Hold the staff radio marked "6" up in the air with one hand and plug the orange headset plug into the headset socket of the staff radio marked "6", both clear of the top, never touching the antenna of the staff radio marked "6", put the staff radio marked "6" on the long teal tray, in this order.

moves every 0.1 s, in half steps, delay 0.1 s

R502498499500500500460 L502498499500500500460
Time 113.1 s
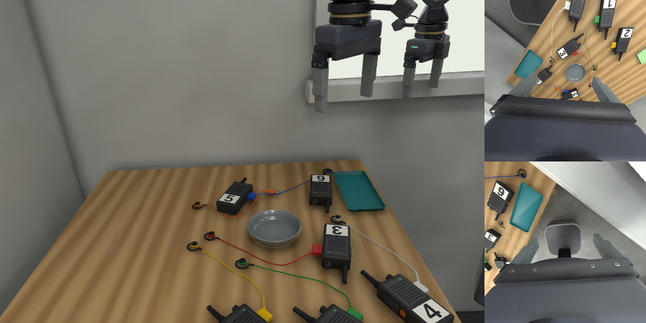C526 R608569474500600500580500560110e680494447 L542550403500600500420500440110e589493341

R499502498500502500460 L500502503500506500460
R490506497498504501460 L494508509498514501460
R479512495497508502500 L486518518496530501500
R468516493496514505500 L475530527493546500500
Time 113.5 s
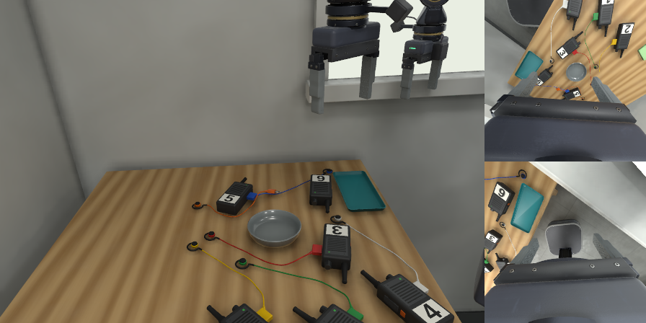C526 R606570474500600499581500559102e679494447 L541551404500600499416499446102e588493342

R456524490493518505472 L465540537493558500460
R445530488490522507500 L462544544492566499460
R438534485490524507500 L461544545490570497469
R435536485490528507500 L461546545490572497500
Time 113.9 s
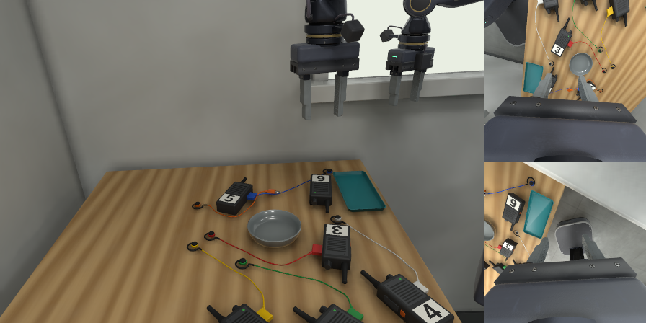C526 R596576472496600494588507546067e671497449 L533560413500600493401499487044e581494352

R431538483487528506500 L461548545491574494500
R430538484487528506500 L461548545491574494500
R431538485487528506500 L459546546490572493500
R430538484487528506500 L459546546490572493500
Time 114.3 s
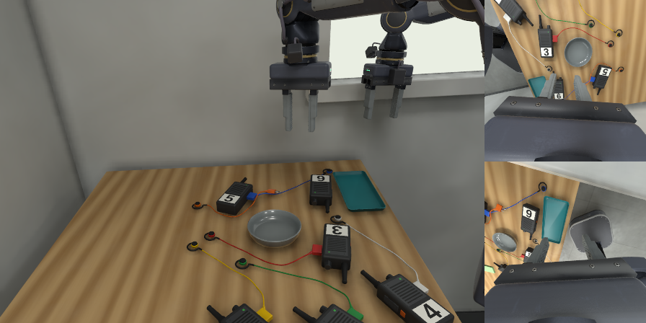C526 R581584468490599487595513527067e659502451 L524570422499599486408504539035e571499365

R431538485486528505500 L459546546489572491500
R430538484486528505500 L461546545490574490500
R431536485486526505500 L461546545489572488500
R431536483485526503500 L461546545488572486500
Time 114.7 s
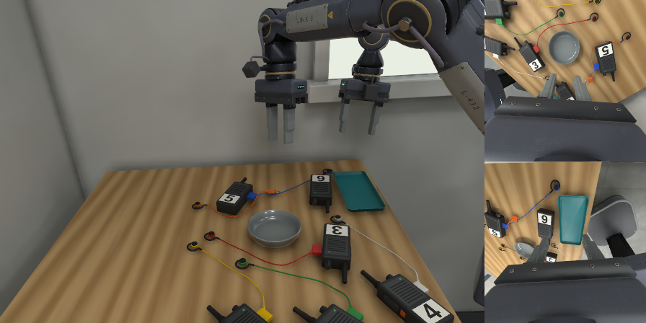C526 R566592465484597480598517505067e648510453 L515580432497598480440515579035e561509378

R434538486485526503500 L459548546490570485500
R436540486485526503500 L459546546488570484500
R445540488488522504500 L462546544488568484500
R456542490490518503500 L465550544488566484500
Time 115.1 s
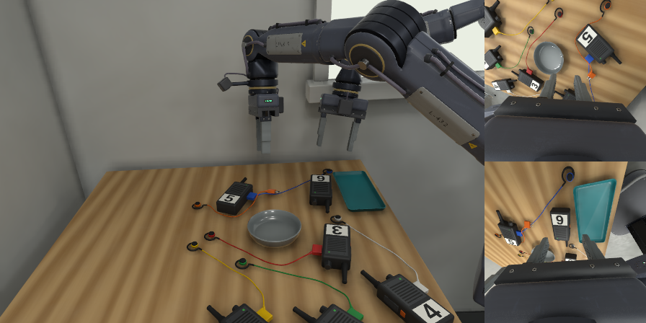C526 R551600462478594473597518485067e637520454 L506590442497596472489527596035e553522392

R469538495491512501500 L471552535492554486500
R480534497494508502500 L480552527495540489500
R490526497 L488544514497524495500
R498518497 L496532505499512498500
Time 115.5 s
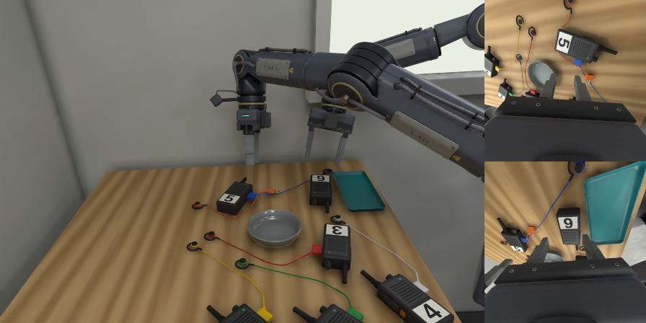C526 R545609461475592470595518476067e630529455 L500601449496595468526532591035e550539404

R503508498 L500518500
R504504499
hold
hold
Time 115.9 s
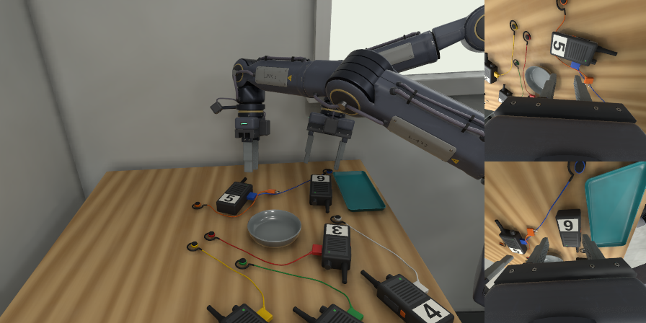C526 R544611461475592470595518476067e630530455 L499605449495595468528532590035e549542406

hold
L504498499
hold
R506496498
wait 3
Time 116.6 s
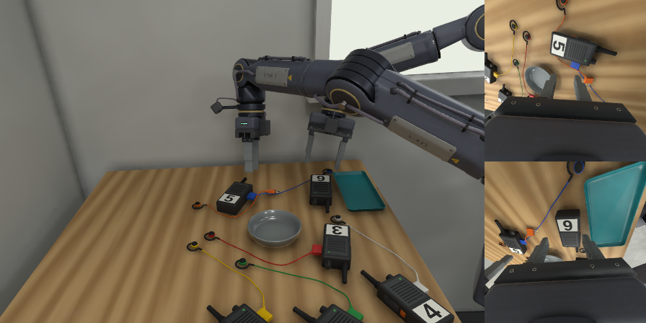C526 R545611461475592470595518476067e630530455 L499605449495595468528532590035e549542405

R502506499500502500500
R502518499
R503532500
R501542502
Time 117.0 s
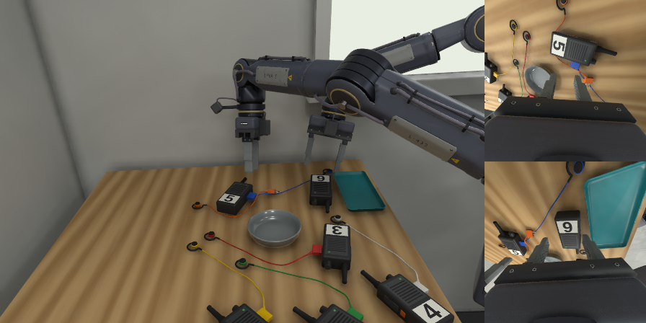C526 R545612461475592471595518475067e630530455 L499605449495595468528532590035e549542405

R501544502
R503538500
R503524500
R502514499
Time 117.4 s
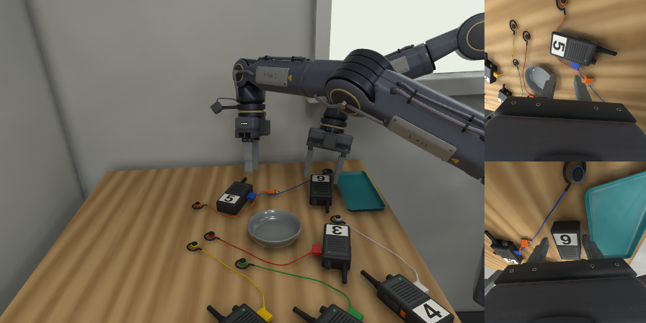C526 R545622461475592471595518475067e628534456 L499605449495595468528532590035e549542405

hold
hold
hold
R504498499500500500460
R504498499500500500460
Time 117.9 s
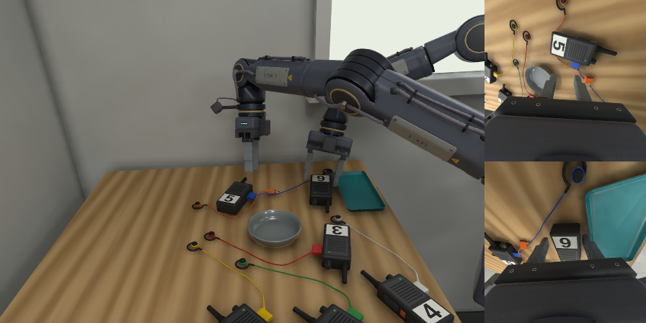C526 R544623461475592471595518475067e627536457 L499605449495595468528532590035e549542405

R502498499500500500460
R502498499500500500460
R502498499500500500490
R503498500500500500490
R503498500500500500490
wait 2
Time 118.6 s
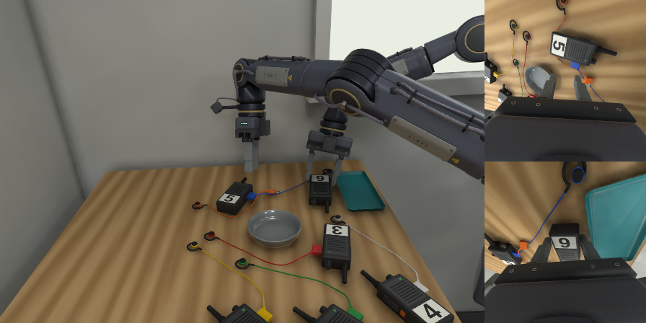C526 R544623461475592470595518475057e627536457 L499605449495595468528532590035e549542405

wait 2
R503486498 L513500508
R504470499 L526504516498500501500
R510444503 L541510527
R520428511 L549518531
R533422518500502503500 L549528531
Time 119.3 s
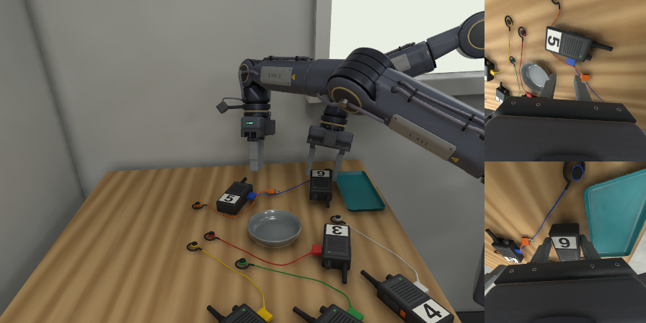C526 R545618461475592471595518475057e629533456 L504606453495594467528533590035e551541407

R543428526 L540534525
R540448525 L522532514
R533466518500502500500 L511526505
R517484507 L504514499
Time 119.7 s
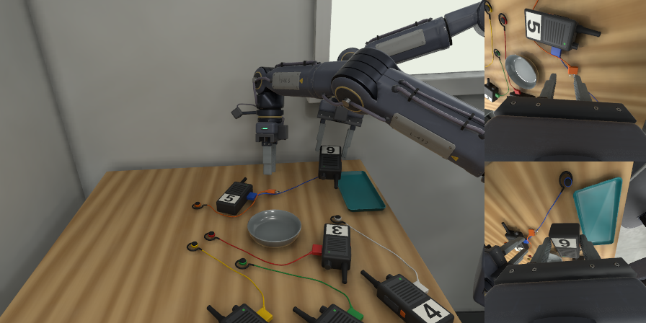C526 R552604466474592471595519474057e637522457 L511613458495594467528533590035e553543410

R507492503
hold
L502496499
L502498499
L502506499498500501500
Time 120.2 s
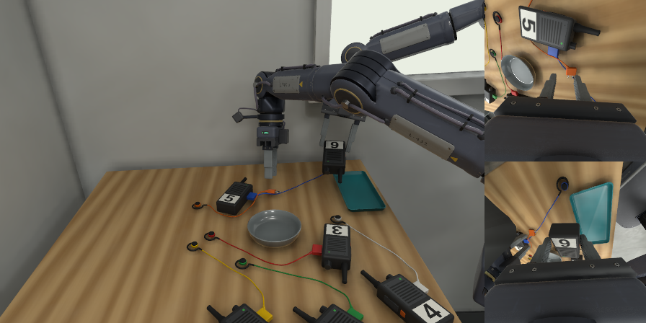C526 R554602467474592471595519474057e639521458 L512615458495594467528533590035e553543410

L502518499
L502532499
L502540499
L502536499
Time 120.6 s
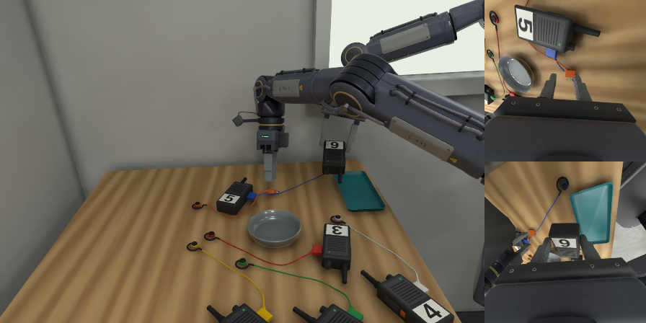C526 R554602467474592471595519474057e639521458 L511619458495594467528534590035e552545411

L502526499
L503518498500498500500
L503508498
L502502499
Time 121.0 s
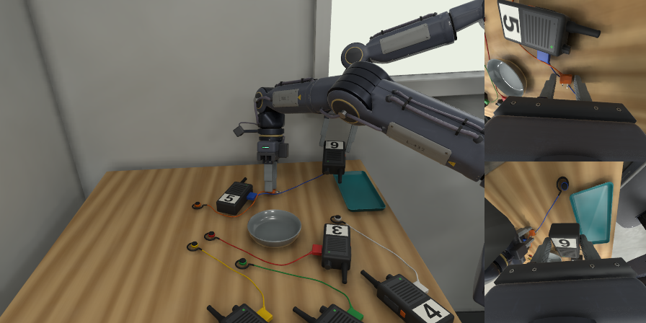C526 R554602467474592471595519474057e639521458 L511626458495594466528534590035e552549412

hold
hold
L502500499500500500494
L502502499
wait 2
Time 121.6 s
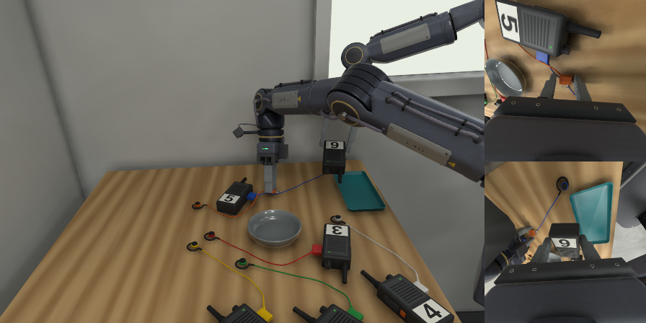C526 R554602467474592471595519474057e639521458 L511626458495594467527533590035e552549412

hold
L503500498
hold
hold
L503502498498500501471
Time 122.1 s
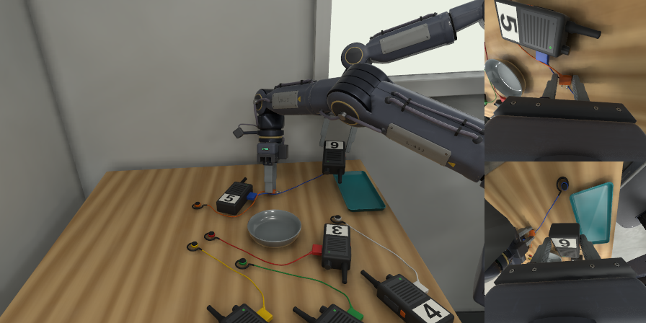C526 R554602467474592471595519474057e639521458 L511626458495594467527533590029e552549412

L505502497
hold
hold
hold
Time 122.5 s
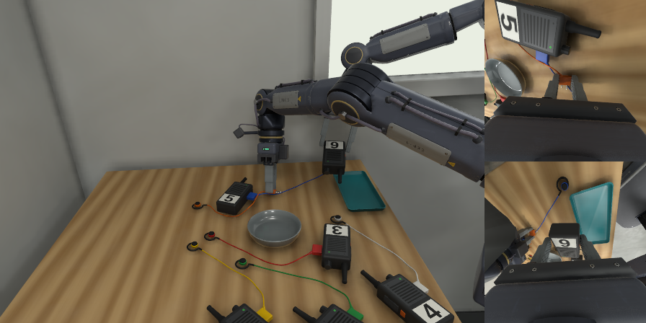C526 R554602467474592471595519474057e639521458 L511626458495594466527534590024e552549412

L503488498
L506474498502500499500
L513454501510500497500
L522442504519498496500
L539440507536496492500e482424427
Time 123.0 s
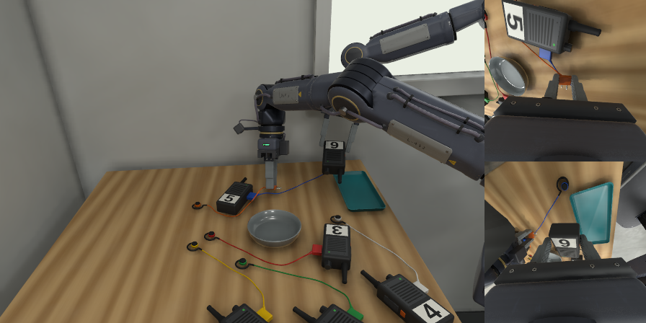C526 R554602467474592471595519474057e639521458 L512622458496595469527531591024e552545410

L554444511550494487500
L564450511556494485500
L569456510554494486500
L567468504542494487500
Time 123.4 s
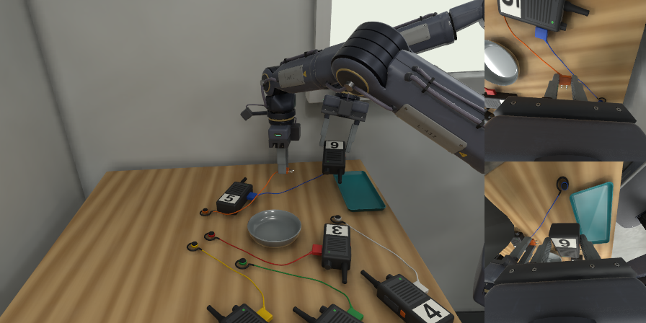C526 R554602467474592471595519474057e639521458 L522611460503600499525500597024e549528391

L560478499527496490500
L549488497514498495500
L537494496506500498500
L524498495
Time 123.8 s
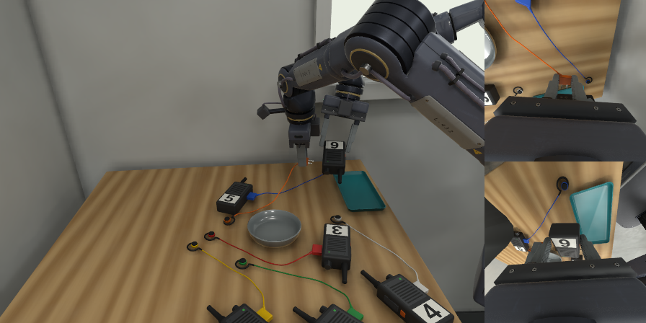C526 R554602467474592471595519474057e639521458 L533606461509597521522478595024e550519378

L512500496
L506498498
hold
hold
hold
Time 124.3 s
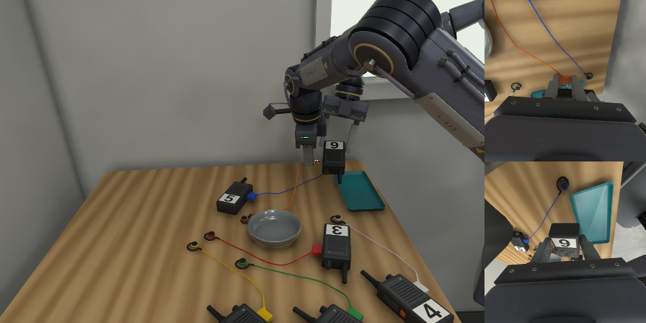C526 R554602467474592471595519474057e639521458 L537606460510597522522476595024e551518377

hold
hold
L504498499
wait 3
L503498500498500497500
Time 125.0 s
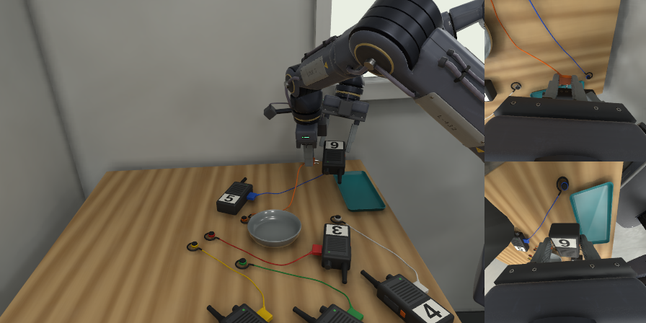C526 R554602467474592471595519474057e639521458 L537606460510597522522476595024e551518377

L503498500498502494500
L502498499496504488500
L502498499497504485500
L501498502496502488500
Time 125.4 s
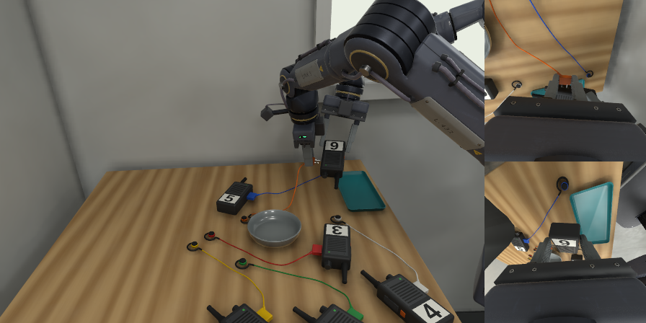C526 R554602467474592471595519474057e639521458 L537606460516597520522477595024e549520378

L500498500496502491500
hold
hold
hold
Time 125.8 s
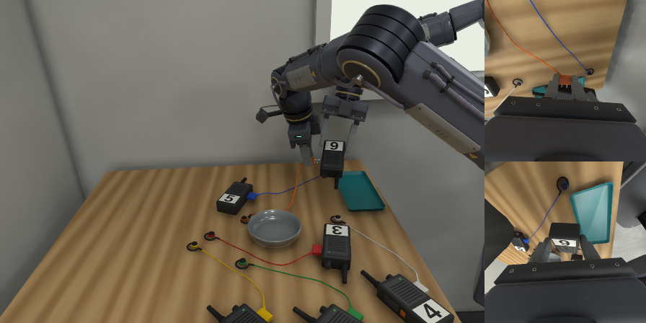C526 R554602467474592471595519474057e639521458 L537606460522596518522478595024e547523379

L503500500504502499500
L502502503509502499500
L502506506515504497500
L501506509518506494500
L502506506517506496500
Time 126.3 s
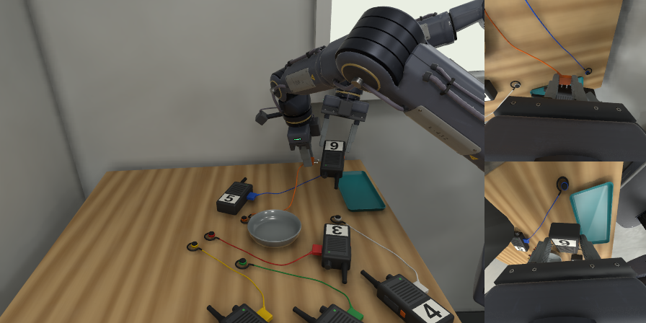C526 R554602467474592471595519474057e639521458 L537607461523595523523472593024e546524377

L502502503513504498500
L503500500
L503498500
hold
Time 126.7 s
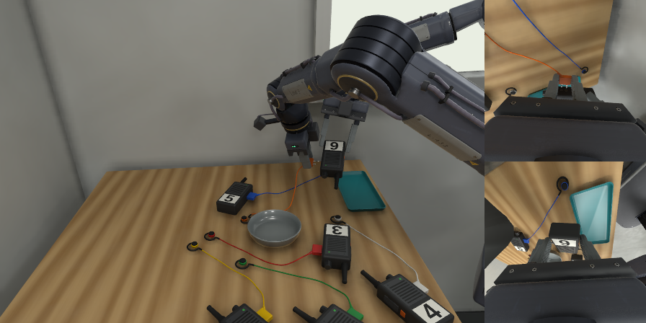C526 R554602467474592471595519474057e639521458 L537608462526591531525463589024e544525374

hold
L503498500500502500500
L504498499
L506498498
L508498497499500498500
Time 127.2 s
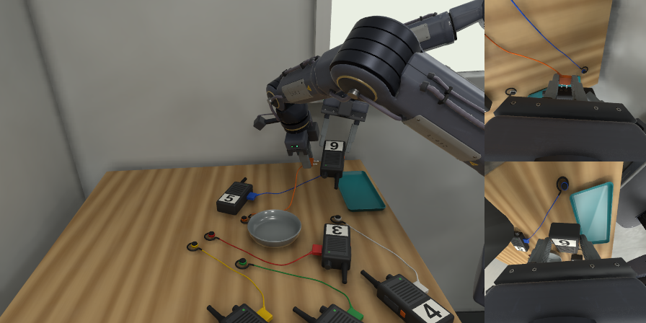C526 R554602467474592471595519474057e639521458 L537608462527591530526463589024e544526374

L510498497
L512500496
L512498496
L512498496
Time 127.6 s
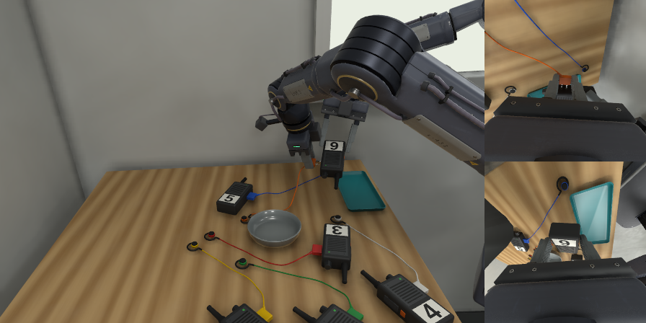C526 R554602467474592471595519474057e639521458 L538608461528591530526463589024e544525374

L512498496499502498500
L512498496
L510498497499500498500
hold
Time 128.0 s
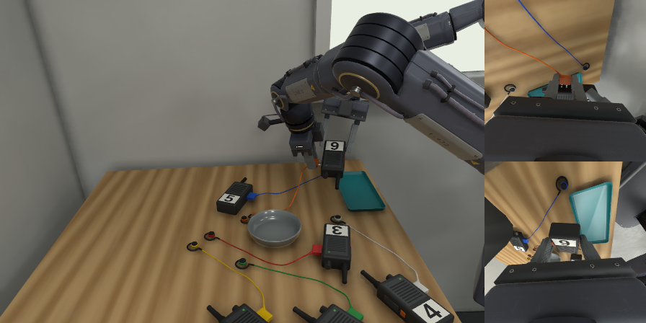C526 R554602467474592471595518474057e639521458 L540608461528591529526463589024e544525374

hold
hold
R498498501503504500500
R498498501506506501500 L504498499499502498500
R498500501510506500500
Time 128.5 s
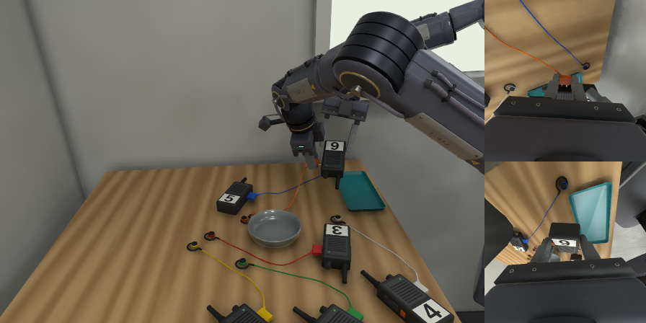C526 R554602467475592471595518474057e638521457 L540608461528591530525463590024e545524374

R500500503513506498500 L507496500
R500500503515508497500
R500500503515508497500 L507496500500500497500
R498500501516508498500
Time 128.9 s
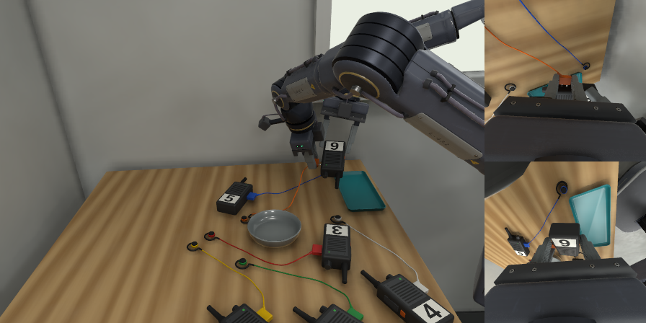C526 R554602467476595480594518472057e638519453 L540608461528592529526464590024e545525374

R498498501514506500500
R501498502510504500500
hold
hold
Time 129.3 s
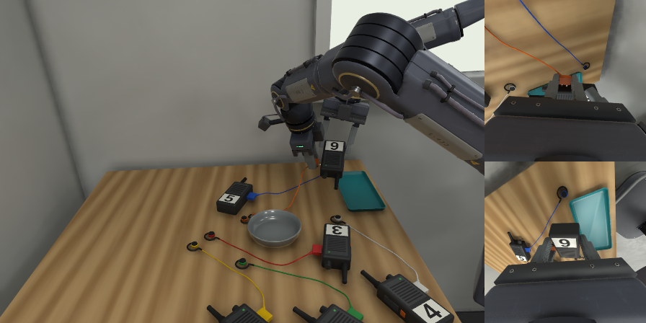C526 R554602467478597489594518470057e637517449 L540608461528591529526463590024e544525374

hold
R498498501501502502500 L509498499501502502500
R496496501502504503500 L510498497
R492494503502504506500 L515498497
R491494504502506506500 L518500497
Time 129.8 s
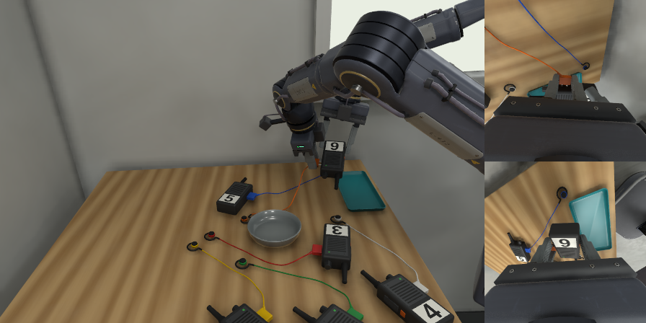C526 R554603467478597489594518470057e636517449 L540608461527592530527463589024e545524373

R489492505501506509500 L522500497499502496500
R487490506503506510500 L523500494498502494500
hold
hold
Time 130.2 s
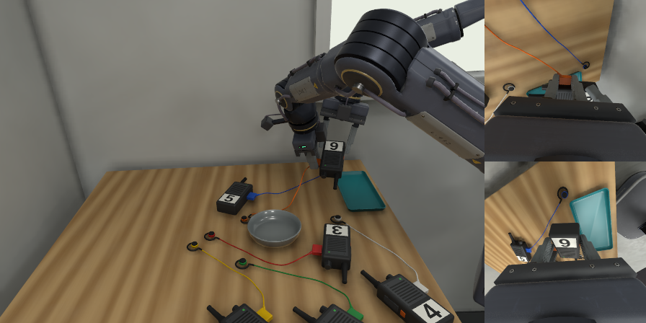C526 R554603468477597489593519470057e636517449 L541608461527591530526463589024e545524373

R489492505 L518502497
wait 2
R492492503501506509500 L515500497
R494494502502504506500 L512500496499502496500
R498494501501502504500 L509500499
R500496500500502503500 L504498499499500498500
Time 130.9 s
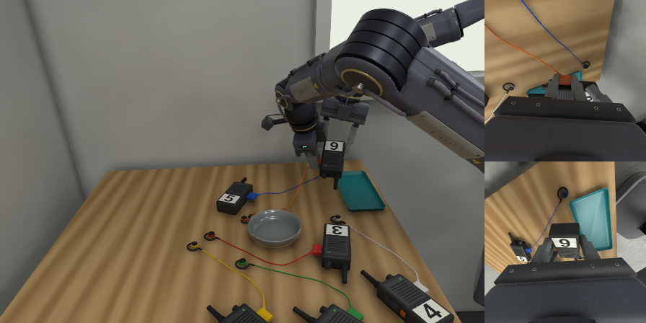C526 R554603468478597489594518470057e636517449 L541608460527591530526463589024e545524373

R504498499500500500500 L502498499500500500500
R506498498499498498500 L500498500
R508498497
hold
